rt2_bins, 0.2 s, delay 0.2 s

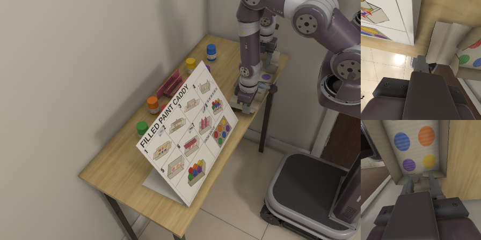R 413 -131 60, -2 0 -100, 100 7 -2, 41. L 358 163 52, 0 -1 -100, 7 -100 1, 0. Base. Camera 59 952 969, 41 -51 -75, -84 -53 -10

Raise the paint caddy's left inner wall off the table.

0 128 128 128 128 128 128 139 128 126 118 128 128 128 254 128 128 128
